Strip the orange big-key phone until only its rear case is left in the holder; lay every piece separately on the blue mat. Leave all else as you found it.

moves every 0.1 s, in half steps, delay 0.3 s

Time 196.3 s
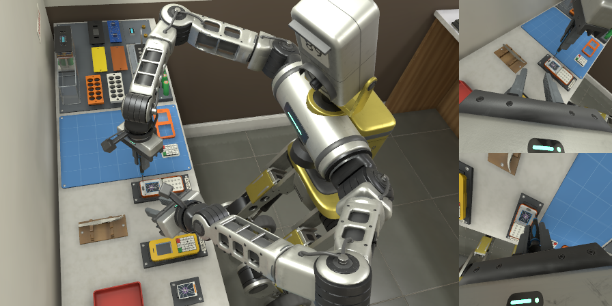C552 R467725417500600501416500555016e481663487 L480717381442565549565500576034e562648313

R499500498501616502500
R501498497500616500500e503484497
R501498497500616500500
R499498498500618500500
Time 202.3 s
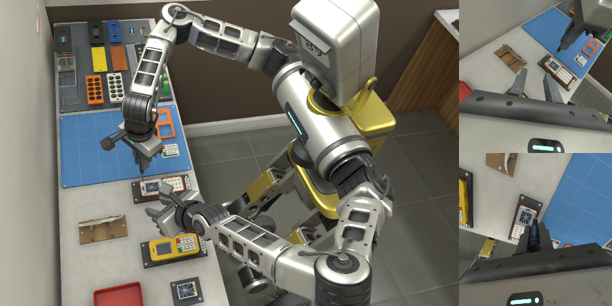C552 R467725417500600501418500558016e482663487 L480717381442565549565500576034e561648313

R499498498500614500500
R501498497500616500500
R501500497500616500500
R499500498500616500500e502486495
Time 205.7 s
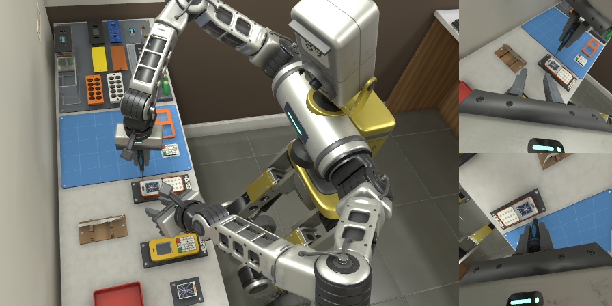C552 R467724417500600500400500493016e489640480 L480717381442565549565500576034e562648313

R497506499500388500500e490520508
R497506499499382498500
R497506499499382498500
R499506498500382500500
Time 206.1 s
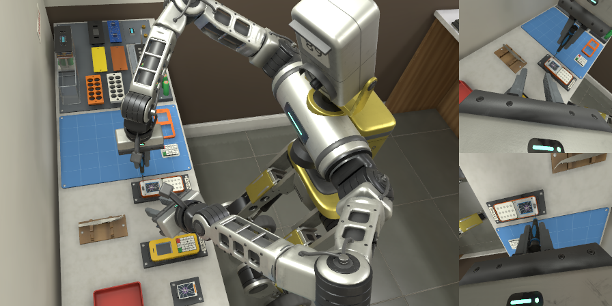C552 R467726417500600500408500461016e487643481 L480717381442565549565500576034e562648313

R499506498500382500500
R500506500500382500500e494518507
R500506500497382499500
R500506500499382498500
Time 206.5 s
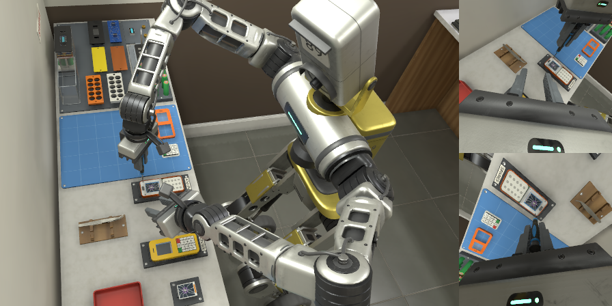C552 R467726417500600500470500405016e485648482 L480717381442565549565500576034e562648313

R502506499500382500500
R502506499500382500500e495514504
R502506499500382500500
R500506500500382500500
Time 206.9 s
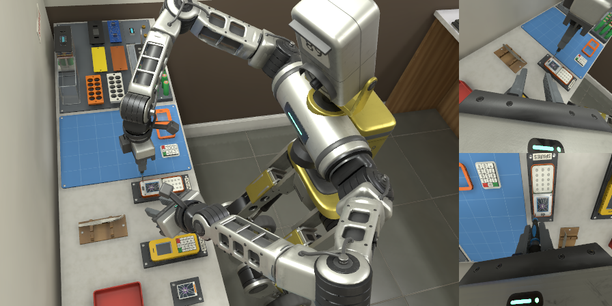C552 R467726416500600500562500422016e484653484 L480717381442565549565500576034e562648313

R501506502499382498500
R501506502499382498500
R503506501500382500500e498512505
R503506501500382500500
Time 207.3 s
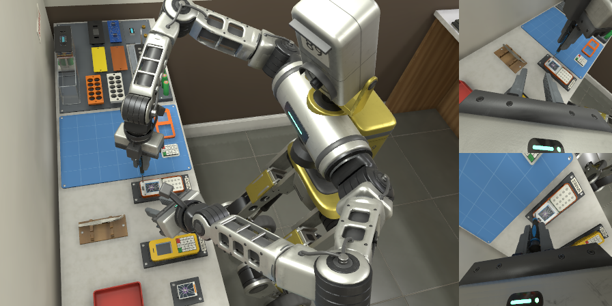C552 R467725416500600500599500486016e483655484 L480717381442565549565500576034e561648313

R501506502500382500500
R501506504500382500500e498512505
R500506504500382500500
R499506503500382500500
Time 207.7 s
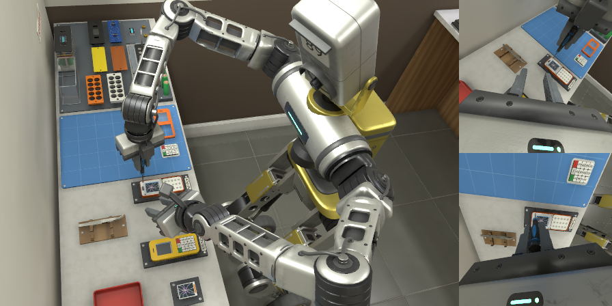C552 R468725416500600500575500566016e482658485 L480717381442565549565500576034e561648313

R499506503500382500500
R499506503500382500500e499508503
R499506503500382500500
R499506503500390500500
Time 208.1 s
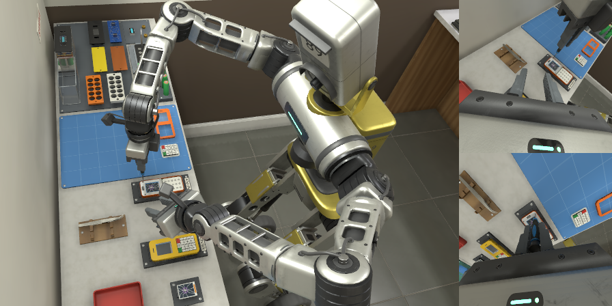C552 R468725417500600500487500599016e482661487 L480717381442565549565500576034e561648313

R499500503502430499500
R498496501502480499500
R500496500500542500500
R501496497500592500500e503486501
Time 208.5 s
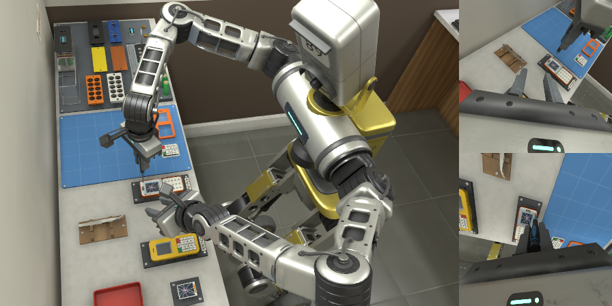C552 R468725417500600500424500565016e482662487 L480717381442565549565500576034e561648313

R501498497500612500500
R501498497500616500500
R499500498500616500500
R499500498500616500500e503486497
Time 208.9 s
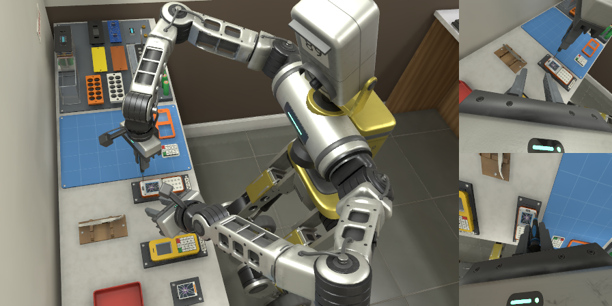C552 R468725417500600500440500580016e482661487 L480717381442565549565500576034e562648313

R499500498500616500500
R499498498500618500500
R499498498500618500500
R499500498500616500500e504482494
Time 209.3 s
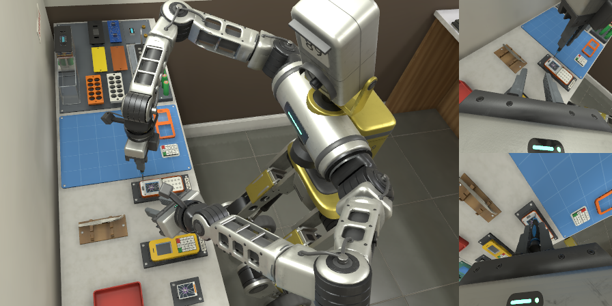C552 R468725416500600500532500595016e482658486 L480717381442565549565500576034e561648313

R497500499500616500500
R497498499500616500500
R498500501502616499500
R498500501502618499500
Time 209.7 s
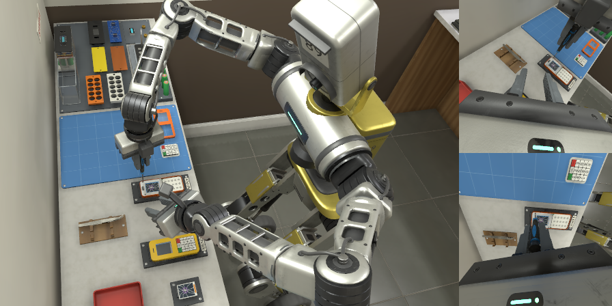C552 R467725416500600500589500546016e483656485 L480717381442565549565500576034e561648313

R498498501501618502500e505482496
R498500501501616502500
R499500503500616500500
R499500503500616500500e507480495
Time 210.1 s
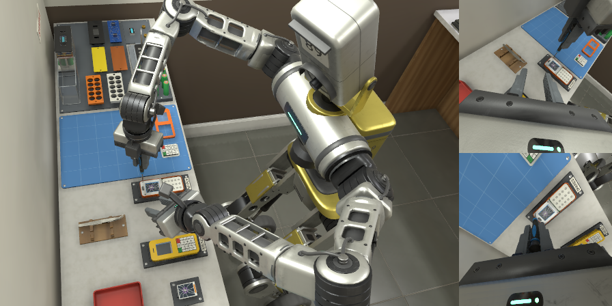C552 R467725416501600500593500462016e483654484 L480717381442565549565500576034e562648313

R501498502500616500500
R501498502500616500500
R501500502500618500500
R501500502502618499500e509476490
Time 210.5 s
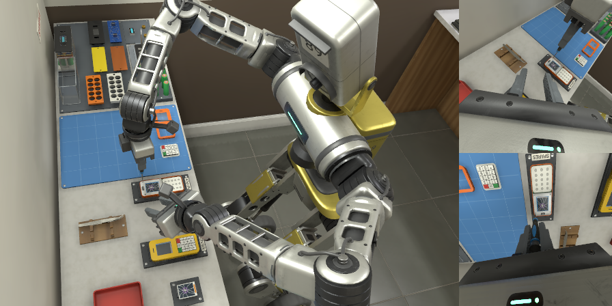C552 R467724417500600500532500405016e485650484 L480717381442565549565500576034e561648313

R501500502502616499500 Le501506497
R501498502500616500500
R503498501500616500500
R503498501500608500500
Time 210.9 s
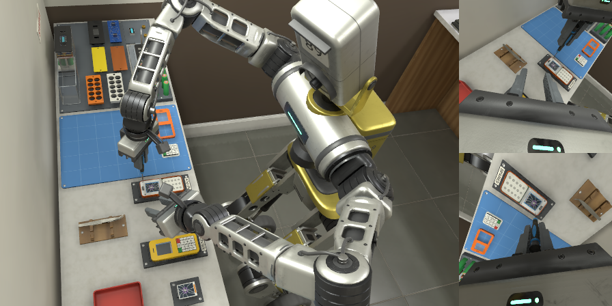C552 R467724417500600500448500415016e486645482 L480717381442565549565500576034e561648313

R502500499500568500500
R500500500500526500500
hold
hold
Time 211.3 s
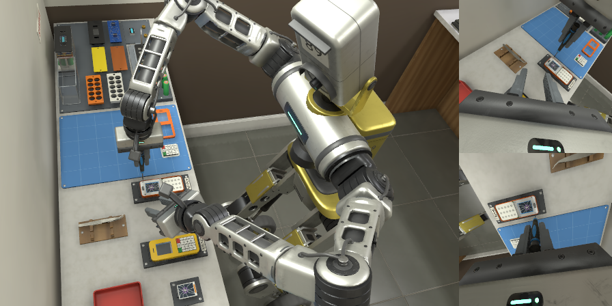C552 R467724417500600500401500488016e489640480 L480717381442565549565500576034e562649313

hold
R499508498
R499514498500492500500
R499512498500452500500
R500504500500408500500e491516505
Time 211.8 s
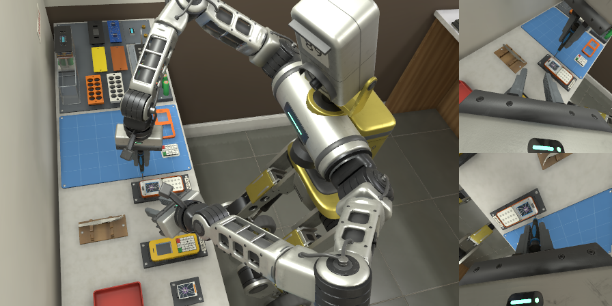C552 R467724417500600500400500493016e489640480 L480717381442565549565500576034e562649313

R498506501500386500500
R498506501500382500500
R498506501500382500500
R500506500500382500500
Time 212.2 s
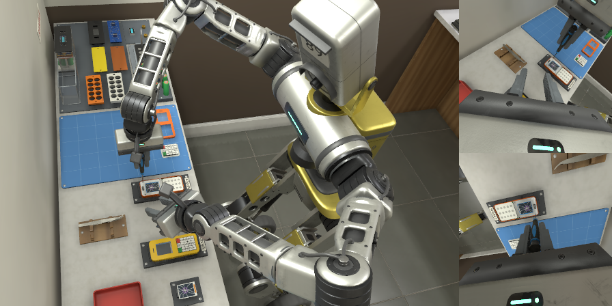C552 R467725417500600500408500460016e487642480 L480717381442565549565500576034e562649313

R499506498500382500500
R499506498500382500500e495516504
R500506500500382500500
R500506500500382500500
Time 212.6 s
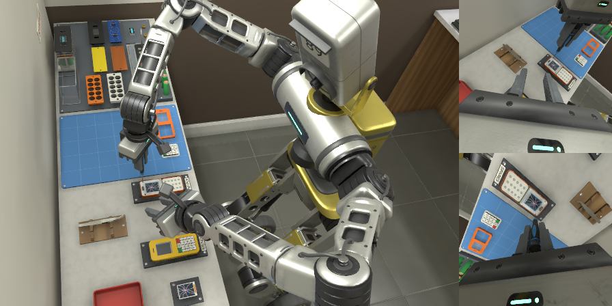C552 R467725417500600500481500402016e485649483 L480717381442565549565500576034e562649313

R500506500500382500500
R500506500500382500500
R502506499500382500500e495514504
R502506499500382500500
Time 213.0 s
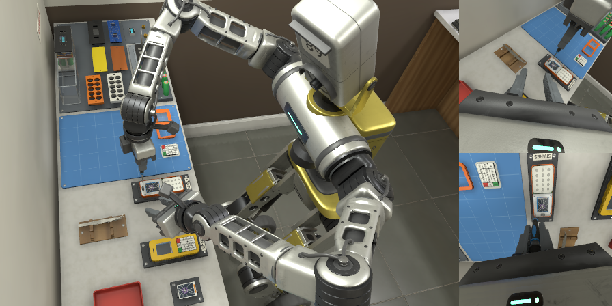C552 R467725416500600500563500422016e484652484 L480717381442565549565500576034e562649313

R502506499500382500500
R501506502499382498500
R501506502499382498500
R501506502500382500500e498512505
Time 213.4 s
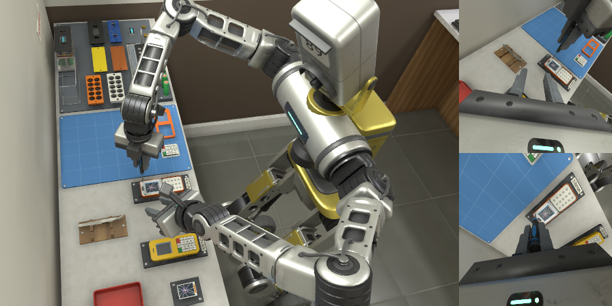C552 R467725416499600500600501497016e483655484 L480717381442565549565500576034e562649313

R501506502500382500500
R501506502500382500500
R501506502500382500500e498510507
R501506502500382500500
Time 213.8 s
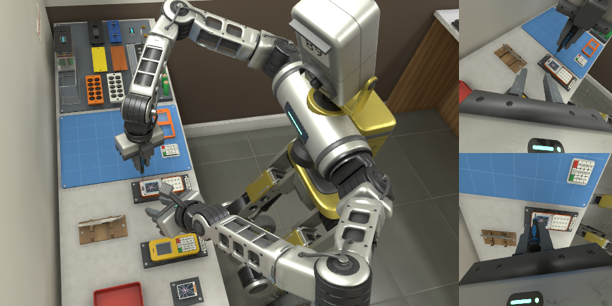C552 R468725416500600500567500574016e482658486 L480717381442565549565500576034e562649313

R499506503500382500500
R499506503499382498500
R499506503499382498500e499508503
R499504503500388500500
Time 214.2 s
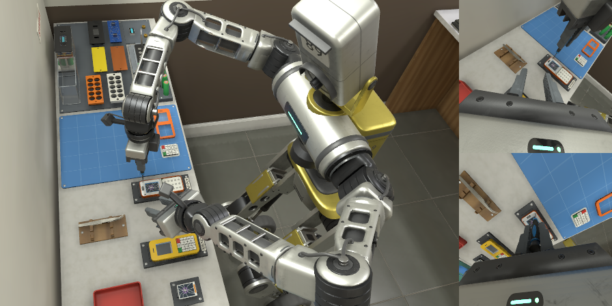C552 R468725416500600500498500600016e482660486 L480717381442565549565500576034e562649313

R501500502500428500500
R500496500500482500500
R500494500500544500500
R502496499500590500500
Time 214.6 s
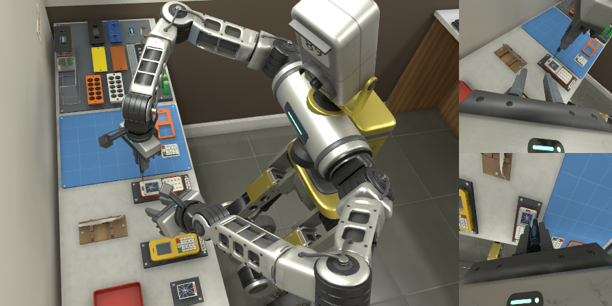C552 R467725417500600500423500564016e482661487 L480717381442565549565500576034e562649313

R502500499500612500500
R501500497500616500500e502484495
R501498497500616500500
R499498496500616500500
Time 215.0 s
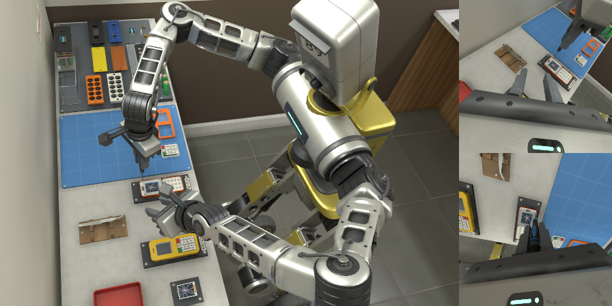C552 R468725417500600500440500580016e482661487 L480717381442565549565500576034e562649313

R499500498500618500500
R499500498500618500500e503484492
R499498498500616500500
R497498499500616500500
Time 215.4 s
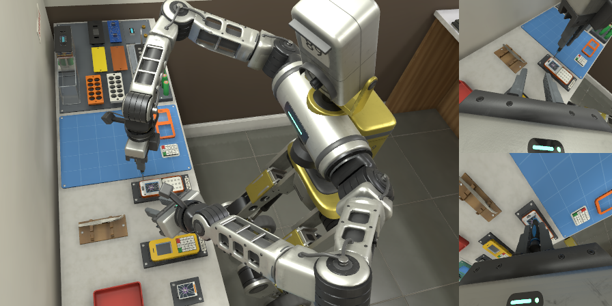C552 R468725416500600500522500598016e482659486 L480717381442565549565500576034e562648313

R497500499500616500500
R498500501500616500500
R498500501500618500500e504482494
R498500501500618500500
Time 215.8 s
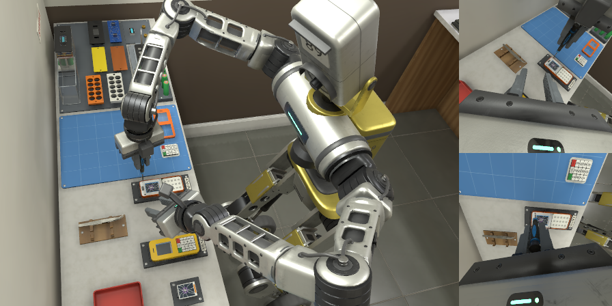C552 R467724416500600500589500546016e483656485 L480717381442565549565500576034e562649313

R497498499501616502500
R498500501502616499500
R499500503500616500500e506482493
R499500503500618500500
